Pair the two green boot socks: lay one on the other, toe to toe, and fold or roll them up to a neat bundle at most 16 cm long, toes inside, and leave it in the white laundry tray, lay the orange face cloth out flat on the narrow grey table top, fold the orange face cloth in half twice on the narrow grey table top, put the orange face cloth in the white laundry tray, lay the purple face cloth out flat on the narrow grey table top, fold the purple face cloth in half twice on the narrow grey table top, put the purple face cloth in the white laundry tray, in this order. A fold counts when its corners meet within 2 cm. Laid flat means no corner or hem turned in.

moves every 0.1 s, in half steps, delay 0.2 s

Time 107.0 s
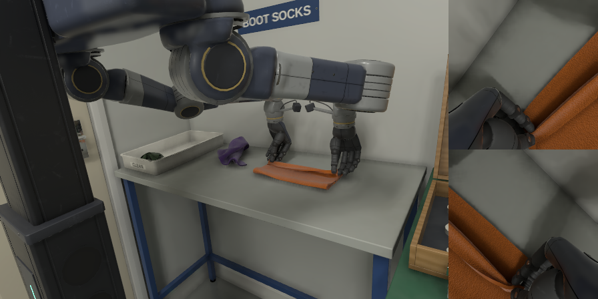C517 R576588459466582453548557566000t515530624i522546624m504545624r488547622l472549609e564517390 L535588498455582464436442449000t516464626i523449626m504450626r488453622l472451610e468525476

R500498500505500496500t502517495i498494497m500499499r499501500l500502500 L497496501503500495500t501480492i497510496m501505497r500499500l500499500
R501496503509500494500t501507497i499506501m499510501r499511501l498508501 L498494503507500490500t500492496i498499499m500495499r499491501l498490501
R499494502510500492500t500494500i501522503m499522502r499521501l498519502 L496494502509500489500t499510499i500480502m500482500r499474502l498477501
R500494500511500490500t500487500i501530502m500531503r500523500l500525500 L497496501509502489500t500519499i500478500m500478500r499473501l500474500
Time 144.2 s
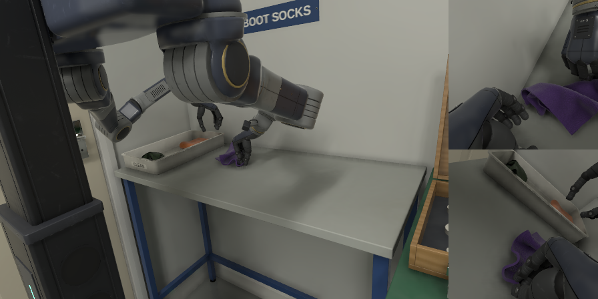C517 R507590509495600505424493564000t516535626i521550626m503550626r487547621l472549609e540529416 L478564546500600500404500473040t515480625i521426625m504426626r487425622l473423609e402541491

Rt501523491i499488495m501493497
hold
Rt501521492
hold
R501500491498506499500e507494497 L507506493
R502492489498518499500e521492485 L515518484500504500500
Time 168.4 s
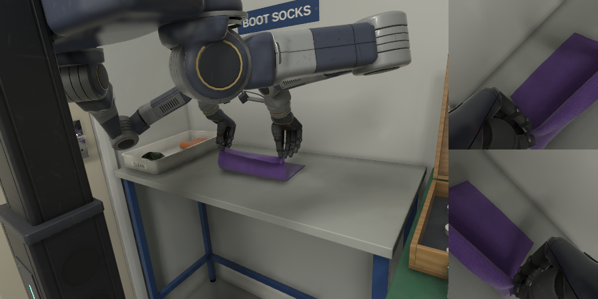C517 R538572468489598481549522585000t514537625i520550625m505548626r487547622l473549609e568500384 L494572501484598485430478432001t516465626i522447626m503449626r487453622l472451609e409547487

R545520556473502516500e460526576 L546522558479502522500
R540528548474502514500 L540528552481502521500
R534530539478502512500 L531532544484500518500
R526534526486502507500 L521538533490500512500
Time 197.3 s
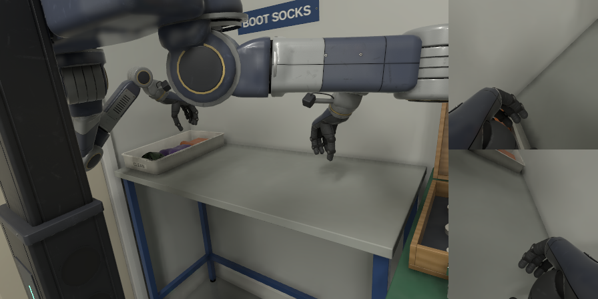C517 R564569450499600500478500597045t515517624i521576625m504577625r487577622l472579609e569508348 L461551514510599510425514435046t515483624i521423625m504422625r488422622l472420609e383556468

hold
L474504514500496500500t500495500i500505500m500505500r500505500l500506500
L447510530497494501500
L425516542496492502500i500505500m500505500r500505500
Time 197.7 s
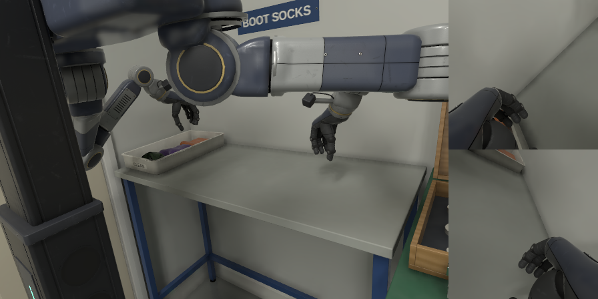C517 R564569450499600500478500597045t515517624i521576625m504577625r487577622l472579609e569508348 L461551513510599509425514435046t515483624i521423625m504422625r488422622l472420609e383556469

L412518550497492505500t500497500i500501500m500500501
L409520553495490504500t500491498i500505499m500502499e471494481
L407522554495490504500t500498500i500502500m500501500e472490484
L411528552497490505500t500502500i500499500e480494487
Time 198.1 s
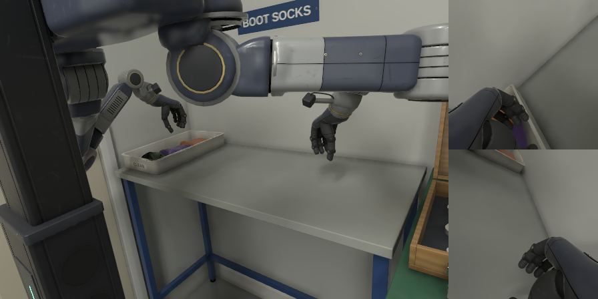C517 R564569450499600500478500597045t515517624i521576625m504577625r487577622l472579609e569508348 L446555522508599507429511431035t515478624i521428625m504427625r488428622l472426609e379557463

L417536546497490505500i500498500e487498487
L435552534497492505500i500499500e496508481
L455564525498494503500e505516474
L471570515499496502500
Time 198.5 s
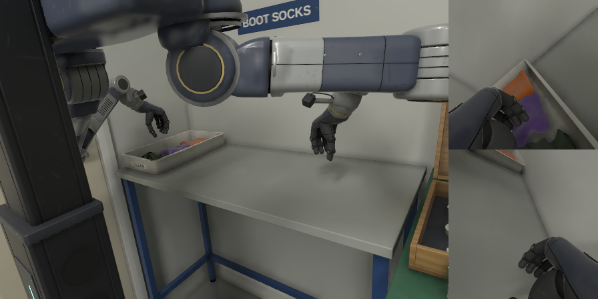C517 R564569450500600500478500597045t515517624i521576625m504577625r487577622l472579609e569508348 L426561534504600504434506425033t515477624i521429625m504428625r488428622l472426609e374556459

L480568509499496502500
L488556504
L496544499502498501500
L498536499
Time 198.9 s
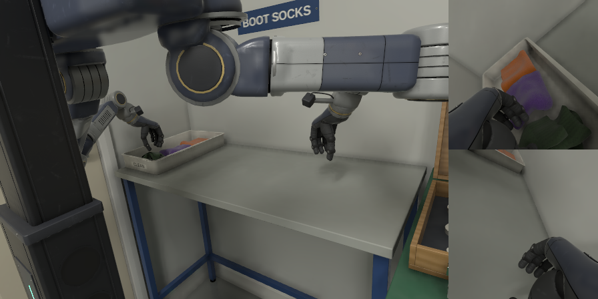C517 R564569450500600500478500597045t515517624i521576625m504577625r487577622l472579609e569508348 L418577538502600502437503423034t515478624i521429625m504428625r488428622l472426609e376560453

L499532497
L499520497t500500501
hold
hold
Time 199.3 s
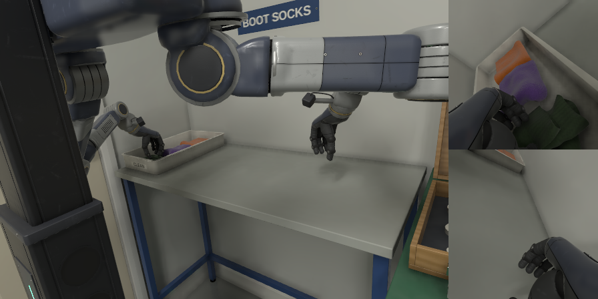C517 R564569450500600500478500597045t515517624i521576625m504577625r487577622l472579609e569508348 L418585538502600503437503422034t515478624i521429625m504428625r488428622l472426609e379564449

hold
Lt499501500
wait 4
Lt500501500
hold
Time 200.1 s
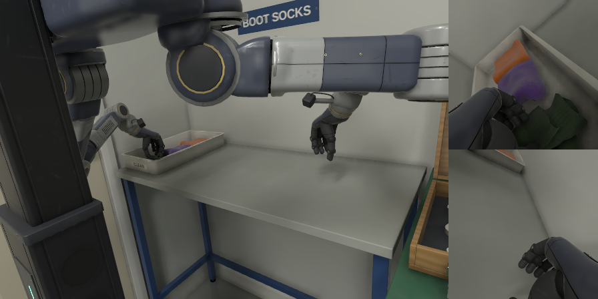C517 R564569450499600500478500597045t515517624i521576625m504577625r487577622l472579609e569508348 L418586538502600503437503422034t515478625i521429625m504428625r488428622l472426609e379564449

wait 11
Lt501501501
hold
hold
hold
hold
Lt500501500
hold
L500502500
L501500498
L503498495
L508500491
L510502488
L513500487
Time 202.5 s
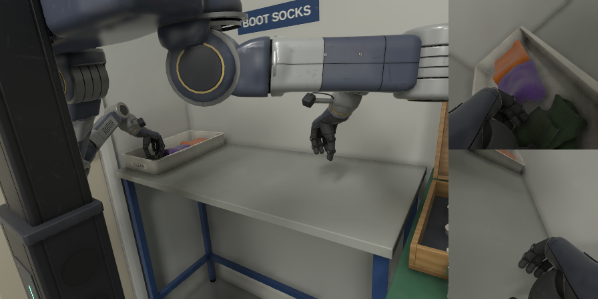C517 R564569450500600500478500597045t515517624i521576625m504577625r487577622l472579609e570508348 L418585538502600503437503422034t515478625i521429625m504428625r488428622l472426609e379564449

L514500485
L514502485e502502494
L514500485t502500500
L514500485
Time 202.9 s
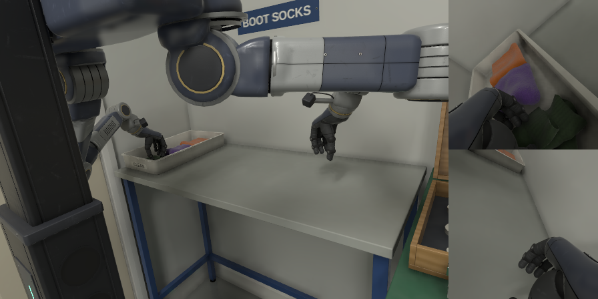C517 R564569450500600500478500597045t515517624i521576625m504577625r487577622l472579609e569508348 L421585536502600503437503422034t514478625i521429625m504428625r488428622l472426609e381565448

L514502485
L513500487
L512500489
L508502491
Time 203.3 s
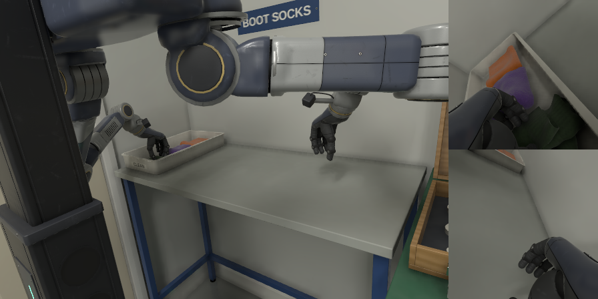C517 R564569450500600500478500597045t515517624i521576625m504577625r487577622l472579609e569508348 L424585533502600503437503422034t515478624i521429625m504428625r488428622l472426609e382566446

L506502494
L503500495
hold
Lt502501500
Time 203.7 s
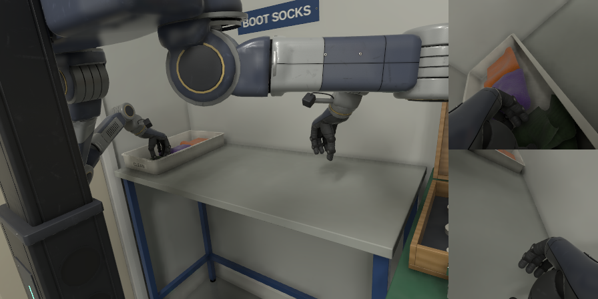C517 R564569450500600500478500597045t515517624i521576625m504577625r487577622l472579609e569508348 L426585532502600503437503422034t515478624i521429625m504428625r488428622l472426609e383566446

hold
L501496498
L501488498
L501476498
L499466497t501500500
L499454497
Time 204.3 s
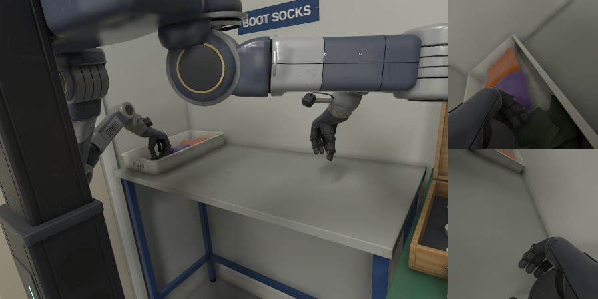C517 R564569450499600500478500597045t515517624i521576625m504577625r487577622l472579609e569508348 L426584532502600503437503422035t516478624i521429625m504428625r488428622l472426609e382566446

L501444498t499499500
L508432495e474470540
L515418491
L536426481501504498500
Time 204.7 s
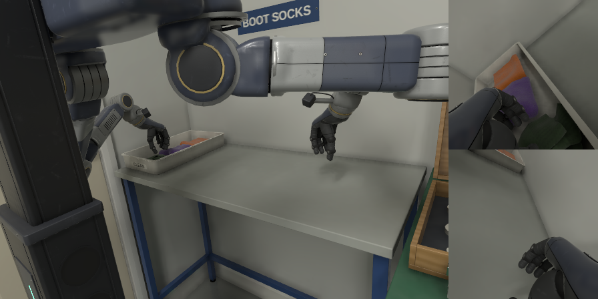C517 R564569450500600500478500597045t515517624i521576625m504577625r487577622l472579609e569508348 L426575532502600503437503422035t516478624i521429625m504428625r488428622l472426609e380563451

L561446465503510495500
L573460457506514494500
L578470453506514494500e515498521
L579476451504512493500e516496523
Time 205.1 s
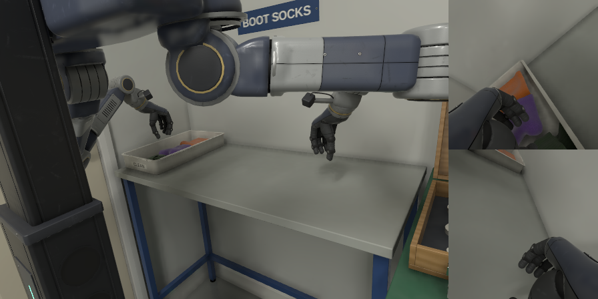C517 R564569450500600500478500597045t515517624i521576625m504577625r487577622l472579609e569508348 L435560528504600504435505425034t515477624i521429625m504428625r488428622l472426609e377558460

L578476453504512493500
L568478461505510496500
L554484468505508496500
L533490479502506497500
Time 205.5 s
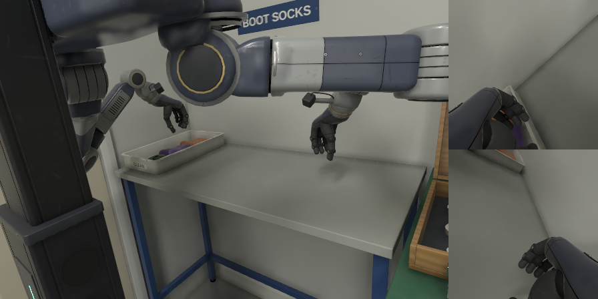C517 R564569450500600500478500597045t515517624i521576625m504577625r487577622l472579609e569508348 L453553518508599508428511432034t515477624i521429625m504428625r488428622l472426609e381557465

hold
hold
hold
hold
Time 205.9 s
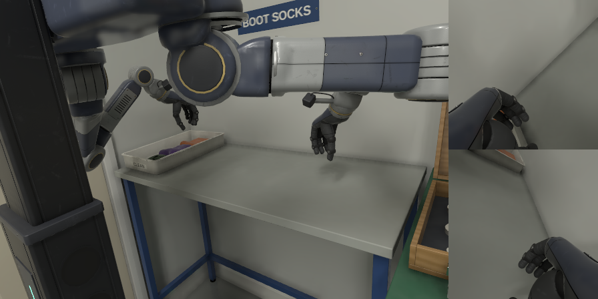C517 R564569450499600500478500597045t515517624i521576625m504577625r487577622l472579609e569508348 L461551513510599509425514435034t515477624i521429625m504428625r488428622l472426609e384557468

hold
hold
hold
hold
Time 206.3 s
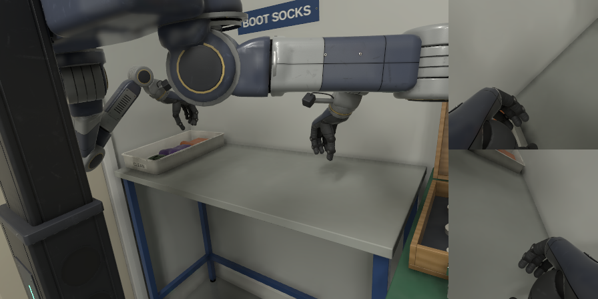C517 R564569450500600500478500597045t515517624i521576625m504577625r487577622l472579609e569508348 L461551513510599509425514435034t515477624i521429625m504428625r488428622l472426609e384557468

hold
hold
hold
hold
